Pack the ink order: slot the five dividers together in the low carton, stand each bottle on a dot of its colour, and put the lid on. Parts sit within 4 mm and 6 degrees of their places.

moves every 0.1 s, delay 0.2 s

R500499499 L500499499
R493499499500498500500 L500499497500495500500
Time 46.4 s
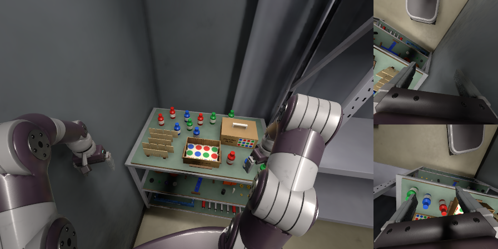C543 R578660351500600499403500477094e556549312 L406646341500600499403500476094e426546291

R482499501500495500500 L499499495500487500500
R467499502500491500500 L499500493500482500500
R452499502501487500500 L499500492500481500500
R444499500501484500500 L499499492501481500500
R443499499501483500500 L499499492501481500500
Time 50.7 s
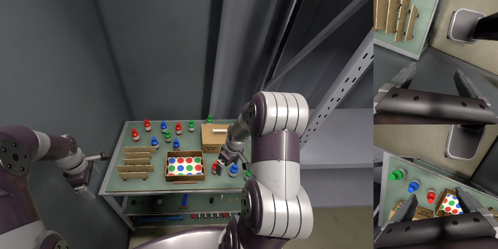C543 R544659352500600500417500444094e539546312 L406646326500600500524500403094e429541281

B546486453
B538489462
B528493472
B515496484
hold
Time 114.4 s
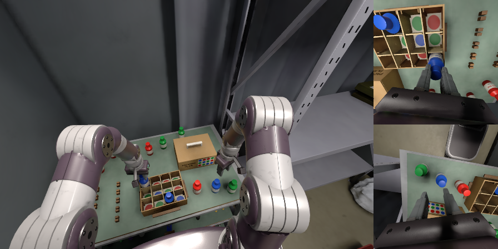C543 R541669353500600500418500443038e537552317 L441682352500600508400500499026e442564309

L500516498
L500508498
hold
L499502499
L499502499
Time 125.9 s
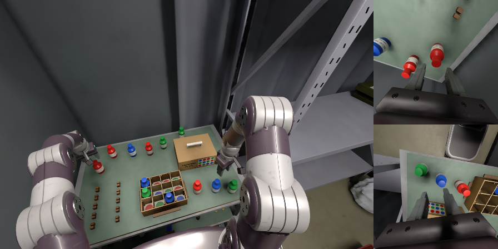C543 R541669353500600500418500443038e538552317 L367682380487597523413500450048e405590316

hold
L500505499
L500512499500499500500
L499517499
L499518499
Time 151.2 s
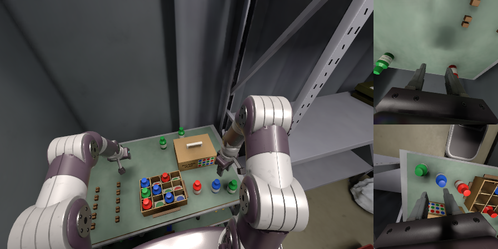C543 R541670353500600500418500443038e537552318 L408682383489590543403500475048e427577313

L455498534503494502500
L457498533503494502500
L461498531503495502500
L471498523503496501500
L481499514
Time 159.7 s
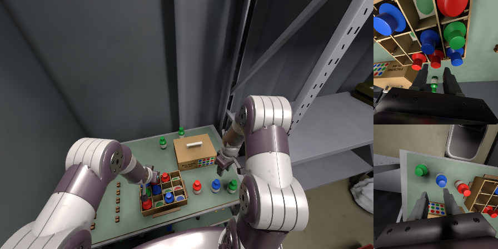C543 R541670353500600500418500443038e537552318 L453682355505589545402496517038e448568303

L459479472490501505500
L455486469490499504500
L453493468490498503500
R498500499500500500510 L452496467489497502500
R490502497501503500500 L453498467489496502500
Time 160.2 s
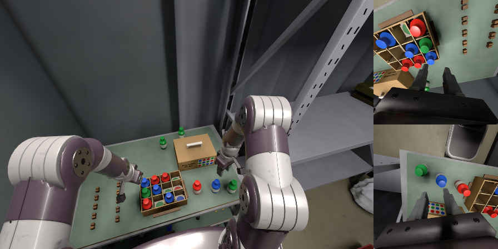C543 R541670353500600500418500443038e537552318 L435670342498596529403491521038e440555292

R480506495501506500500 L453500467490496501500
R466512493500510500500 L454501467490495500500
R455517492500513501500 L456501467490494499500
R452519492500514501500 L458500469491494498500
R455520491500513501500 L462500472492495498500
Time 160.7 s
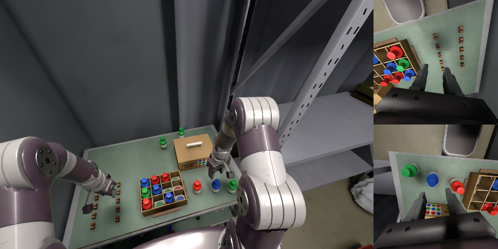C543 R530674351501600500412501453048e532554320 L411669326496599511401495516038e428552287

R467517492500511501500 L472500478494496498500
R480512496501508501500 L483499485496498499500
R491506497 L493499492
R498502499500501501500
R501500499
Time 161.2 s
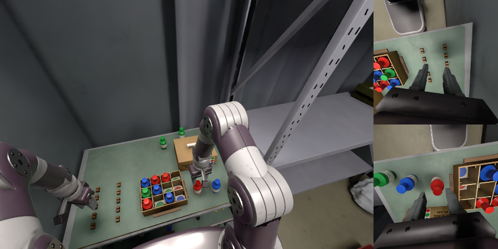C543 R512683349501600500404501471048e520560324 L396670315501600501400500510038e418553285

hold
hold
L500499499500499500500
R500502500
R499508501
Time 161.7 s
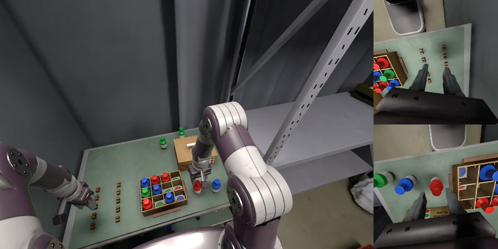C543 R512683349500600500404500471048e519561324 L396670315500600500400500510038e418553285

R499514501500499500500
R499517500
R500516500
R501514499
R501509499
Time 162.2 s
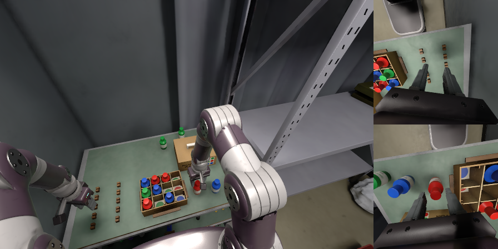C543 R511690349500600500404500470048e517565327 L396670315500600500400500509038e418553285

hold
R500500499
R500499499500500500475
hold
R501500500
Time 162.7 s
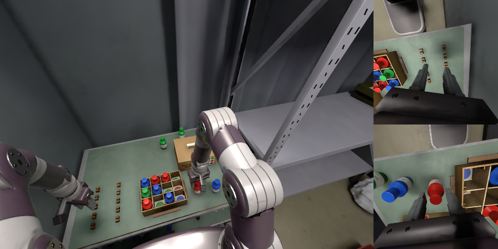C543 R511693349500600500404500470048e517569329 L396670315500600500400500509038e418553285

hold
hold
R501500499500500500495
hold
hold
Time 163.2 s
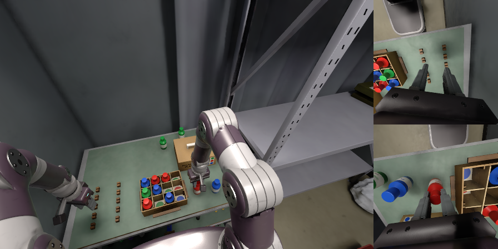C543 R511693349500600500405500470026e517569330 L396670315500600500400500509038e418553285

R500490499
R499478499
R495463499500499500500e502488493 Le503503497
R489454498500496500500
R479457498501492500500
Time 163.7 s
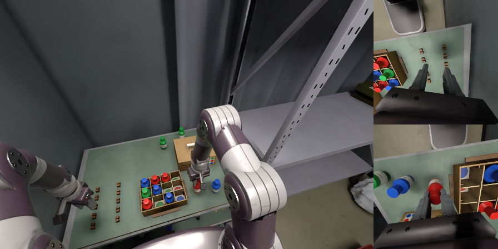C543 R511687349500600500405500470026e517565327 L396670315500600500400500509038e418553284

R468469499500489500500
R458483500500487500500
R454495500500487501500
R463503500500490501500
R477505499500493501500
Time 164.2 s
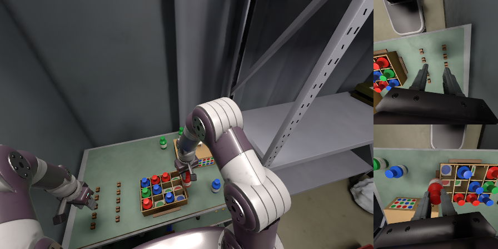C543 R495671349501600501411501454026e512554317 L396670315500600500400500509038e418554284

R489503499
hold
hold
hold
hold
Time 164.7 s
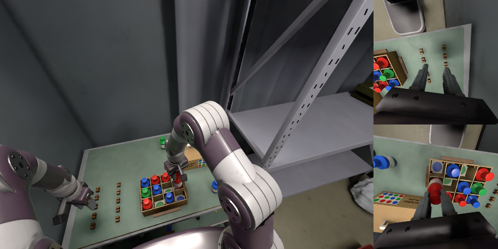C543 R486673349500600500416500446026e506557317 L396670315500600500400500509038e419554284

hold
hold
R502499500
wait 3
R500501501
R499504503
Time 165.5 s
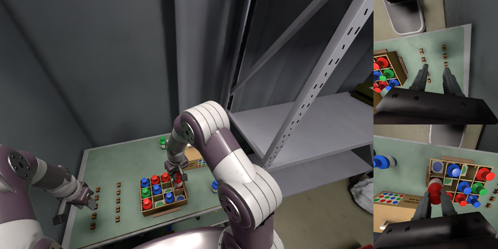C543 R486673350500600500416500446026e506557317 L396670315500600500400500509038e419554284

R500510502
R501516500
R501524499
R501529499
R501529499
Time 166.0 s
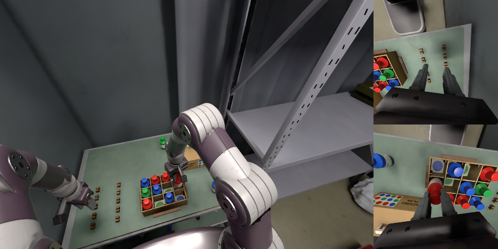C543 R486679351500600500416500446026e505560320 L396670315500600500400500509038e419554284

R501525499
R501516499
R501508499
hold
hold
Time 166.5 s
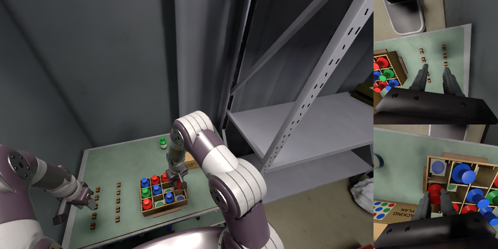C543 R486692351500600500416500446026e501570326 L396670315500600500400500509038e419554284

R501501499
hold
R501501499499500500512
hold
R501498499
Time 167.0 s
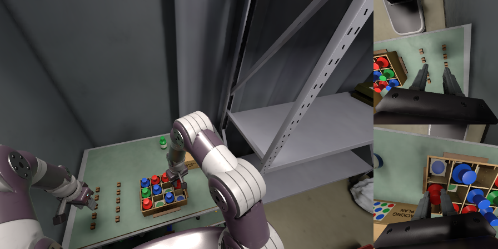C543 R486692351500600500416500446026e501571326 L396670315500600500400500509038e418554284

R501489499
R502482499501501500500
R507481499501502500500
R515484500500504500500
R531488500499508500500
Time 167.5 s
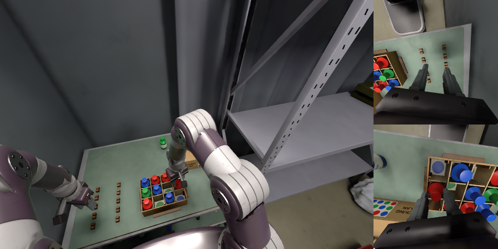C543 R487688350500600500415500447038e502568325 L396670315500600500400500509038e419554284

R545491501500513500510
R553495501500516500500
R556498501500518500500
R555499501500518499500
R554499500500519499500
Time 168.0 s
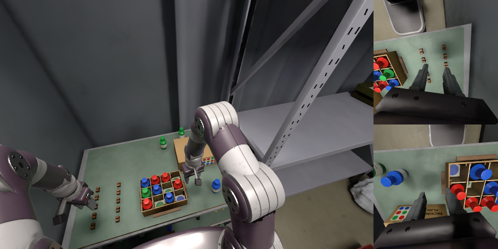C543 R507683351499600500406499466048e514561325 L396670315500600500400500509038e418554284

R551500500500518499500
R548500500500517499500
R536500500500513499500
R524501500500508499500
R511501500500504499500
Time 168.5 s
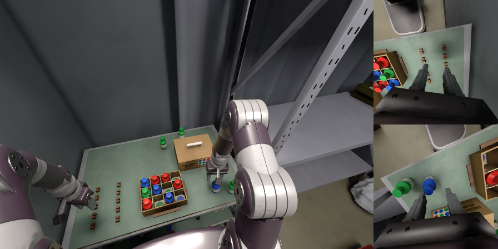C543 R533683351499600500400499498048e532560326 L396670315500600500400500509038e418554284

hold
R501499499
hold
R500500499
R498505498500499500500
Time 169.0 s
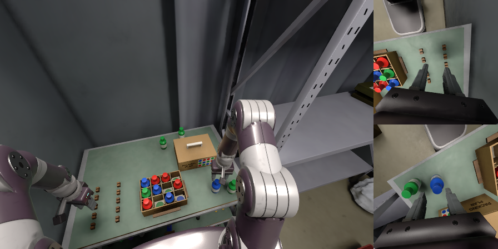C543 R537683351500600500400500504048e536560327 L396670315500600500400500509038e418554284

R497511498
R498516498500499500500
R499518498
R499516498
R500511499
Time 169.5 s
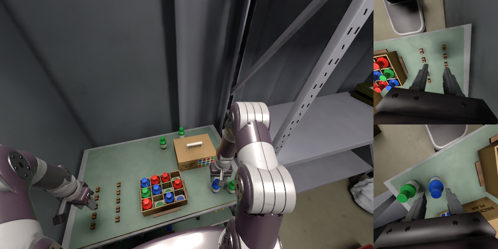C543 R536689351500600500400500502048e536564329 L396670315500600500400500509038e418554284

R500506499
hold
hold
R500499499500500500475
hold
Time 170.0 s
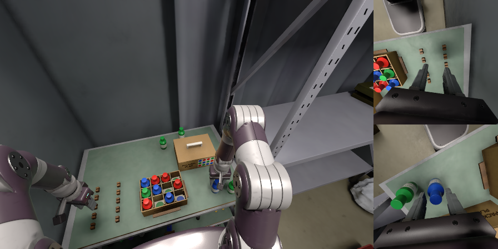C543 R536693350500600500400500502048e535568332 L396670315500600500400500509038e418554284

hold
R501500500
hold
R501500499501500500495
hold
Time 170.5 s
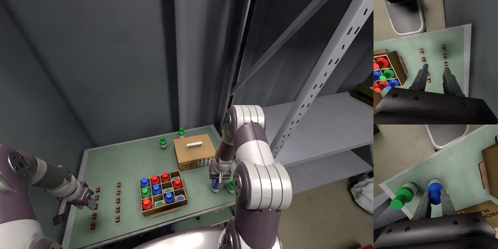C543 R536693351500600500400500502026e535568333 L396670315500600500400500509038e418554284

hold
hold
R500490499
R498479499500499500500
R492466497500497500500
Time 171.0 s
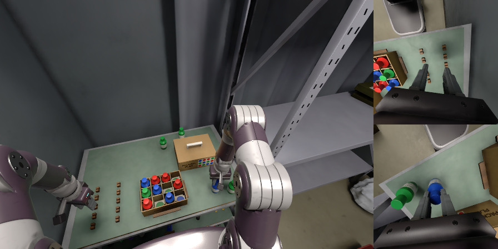C543 R536693350500600500400500502026e536568332 L396670315500600500400500509038e418554284

R485458494500494500500
R472460491500489500500
R461469487499485500500
R456481486499483500500
R454490486499482501500
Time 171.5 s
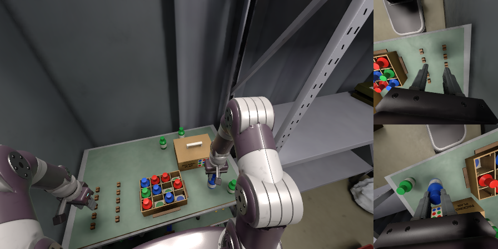C543 R527675348500600501401500490026e530555321 L396670315500600500400500509038e418554284

R453496486500481501500
R453498485500481501500
R454500485500482501500
R457502486500483501500
R468503489499487501500
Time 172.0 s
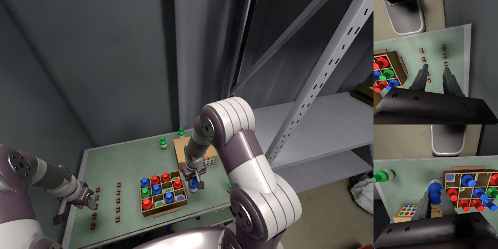C543 R502671341501600500410501457026e516551313 L396670315500600500400500509038e418554284

R479504493499492501500
R490503496500496501500
hold
hold
hold
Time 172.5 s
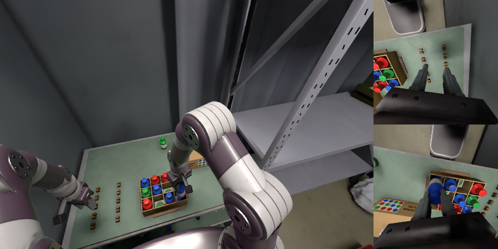C543 R490673337500600500418500442026e508553312 L396670315500600500400500509038e419554284

R499502499
R498506499
R499511499
R500516499
R501523499
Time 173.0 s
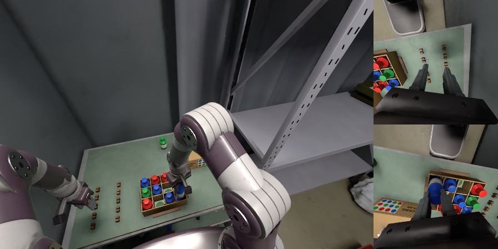C543 R489675338500600500418500442026e507554312 L396670315500600500400500509038e419554284

R501529499
R501529499
R501525499
R502516499
R501508499
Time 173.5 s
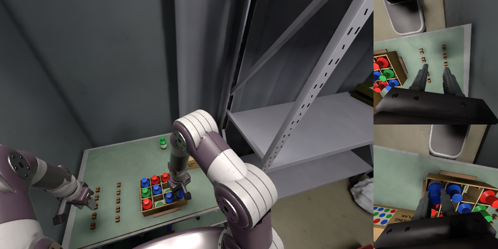C543 R489689337500600500418500442026e502564319 L396670315500600500400500509038e419554284

R501503499
hold
hold
R501501498500499500512
R501499498
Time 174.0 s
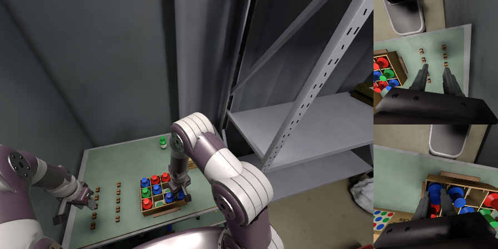C543 R489692338500600500418500442026e500568321 L396670315500600500400500509038e418554284

R501491499500500500500
R502482499
R508481500500503500500
R516483502500506500500
R530487506500510500500
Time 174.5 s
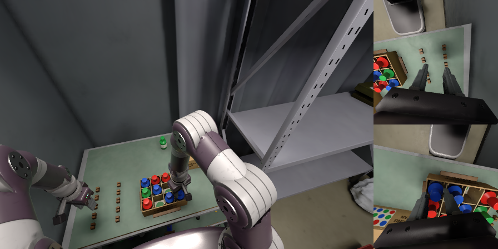C543 R490688337500600500418500442038e501565319 L396670315500600500400500509038e419554284

R543491509500515500510
R549495509500518500500
R550497509500519499500
R550498508500519499500
R548499508500519499500
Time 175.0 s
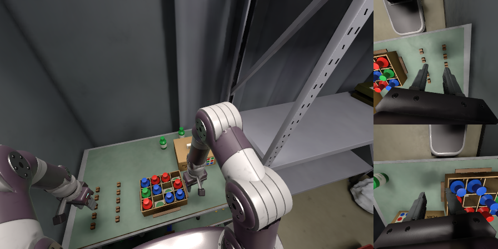C543 R509683341499600500407499464048e514559320 L396670315500600500400500509038e418554284

R547500508500519499500
R549500509500519499500
R550500509500519499500
R551500509500519499500
R549500508500518499500
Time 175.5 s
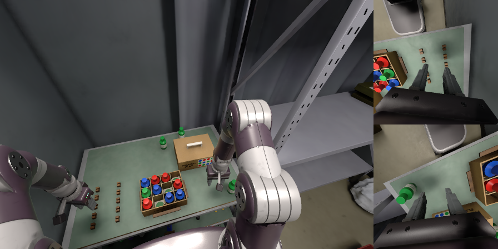C543 R534683346499600500400499499048e532559324 L396670315500600500400500509038e418554284

R547500508500517499500
R536500506500513499500
R523500504500508499500
R512500502
hold
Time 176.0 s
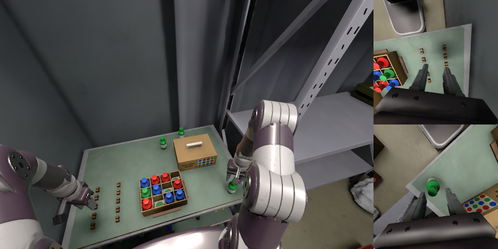C543 R556683349499600500404499528048e548560325 L395670315500600500400500509038e418554284

hold
hold
hold
hold
R499499499
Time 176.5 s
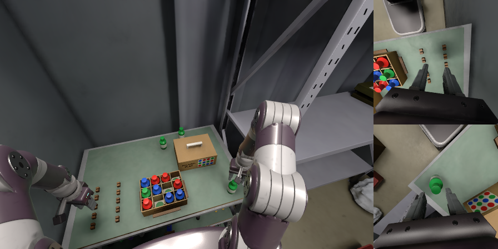C543 R558683350500600500404500529048e550561325 L396670315500600500400500509038e418554284

hold
hold
hold
R499506498
R499512497
R499516497
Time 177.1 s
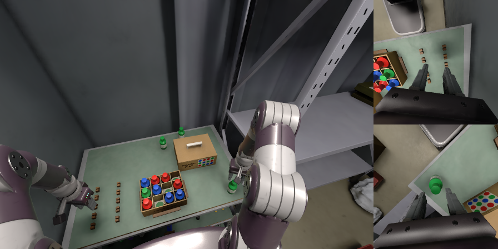C543 R558684350500600500404500529048e550562326 L396670315500600500400500509038e418554284

R499517498
R500515498
R500511498
R500506499
hold
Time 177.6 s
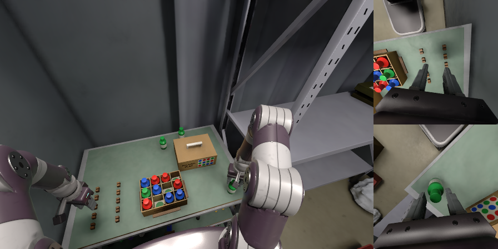C543 R557692349500600499404500529048e551567329 L395670315500600500400500509038e418554284

hold
R500499499501500500475
hold
R500500499
R500500499500500500495
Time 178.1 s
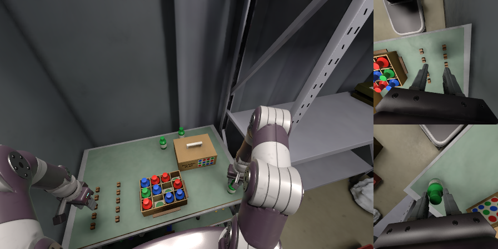C543 R557693349500600500404500529026e551569330 L396670315500600500400500509038e418554284

hold
hold
R499490499
R498478498500499500500
R492464497500497500500
R484455495500494500500
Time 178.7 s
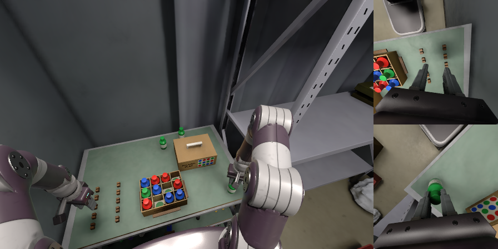C543 R557690349500600500404500529026e551568329 L395670315500600500400500509038e418554284

R472455493499490500500
R462461492499487500500
R455469490500484500500
R451477489500482501500
R452485489499481501500
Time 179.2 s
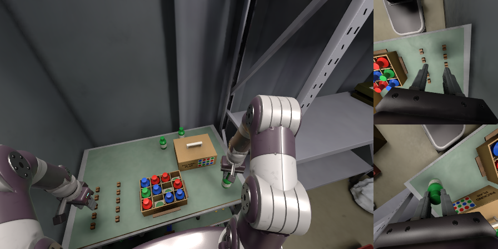C543 R544669347501600500401501513026e541551317 L395670315500600500400500509038e418554284

R452490489499480501500
R453493489500480501500
R453495489500480501500
R453498489500480501500
R451499488499480501500
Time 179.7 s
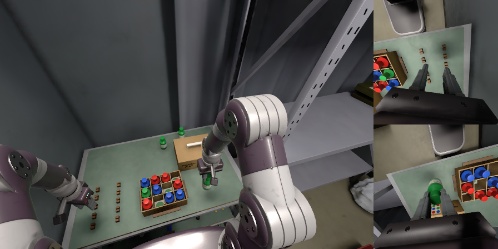C543 R518663341501600500403501477026e527545308 L396670315500600500400500509038e418554284

R450499488499481501500
R449500488500481502500
R447500488500481502500
R445500487499481501500
R445501487499482501500
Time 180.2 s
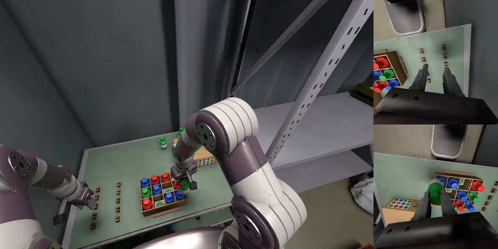C543 R492663336501600500417501444026e514546305 L396670315500600500400500509038e418554284

R448502487500484501500
R458503490500488501500
R470504492500492501500
R484509496500496501500
R495515498500498501500
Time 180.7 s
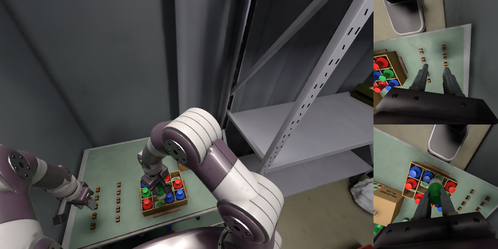C543 R466665331501600500436501423026e499551304 L396670315500600500400500509038e419554284

R500518499
R501517499
R501510500
hold
hold
